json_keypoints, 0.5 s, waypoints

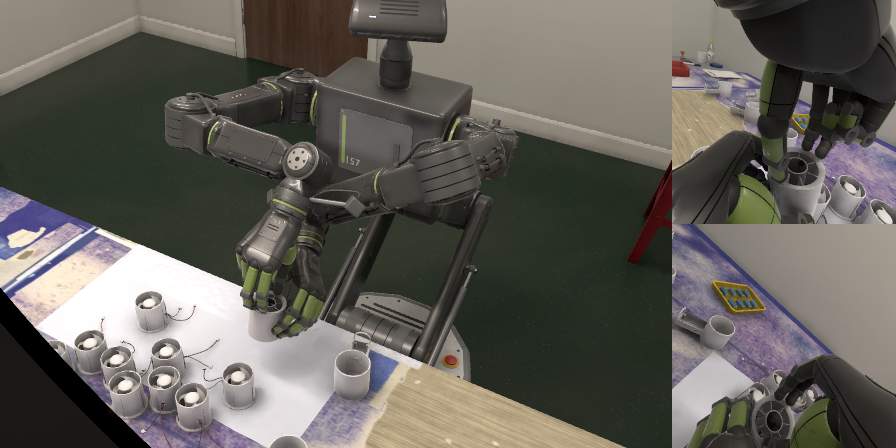R 539 32 163, 15 -6 -99, 99 0 15, 40, tips 14 17 125, 23 70 125, 5 73 125, -10 43 57, -22 41 52. L 535 32 109, 77 -25 -59, -42 -90 -16, 51, tips 23 -12 125, 21 -79 126, 4 -77 127, -13 -67 121, -28 -68 109. Camera 1228 526 941, -71 -38 -60, -49 87 2
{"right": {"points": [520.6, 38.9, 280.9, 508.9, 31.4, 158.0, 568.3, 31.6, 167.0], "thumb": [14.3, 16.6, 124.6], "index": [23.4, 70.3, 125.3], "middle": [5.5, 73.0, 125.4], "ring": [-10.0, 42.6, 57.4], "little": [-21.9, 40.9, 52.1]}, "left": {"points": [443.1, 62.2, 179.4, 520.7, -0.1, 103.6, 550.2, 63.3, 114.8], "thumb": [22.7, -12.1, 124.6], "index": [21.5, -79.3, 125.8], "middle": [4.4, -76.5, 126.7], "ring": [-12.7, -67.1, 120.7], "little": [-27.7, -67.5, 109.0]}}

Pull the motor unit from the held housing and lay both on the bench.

{"right": {"points": [520.4, 38.6, 286.4, 516.7, 31.1, 164.6, 561.3, 31.2, 171.6], "thumb": [20.5, 65.7, 103.6], "index": [21.4, 48.0, 117.3], "middle": [5.6, 50.1, 115.4], "ring": [-10.1, 42.8, 57.3], "little": [-22.0, 41.9, 50.7]}, "left": {"points": [442.8, 63.0, 177.3, 523.3, 7.7, 102.2, 546.4, 57.3, 110.8], "thumb": [22.3, -66.7, 102.5], "index": [20.3, -44.8, 115.7], "middle": [4.7, -56.0, 120.2], "ring": [-12.1, -62.6, 119.6], "little": [-27.9, -68.1, 108.9]}}
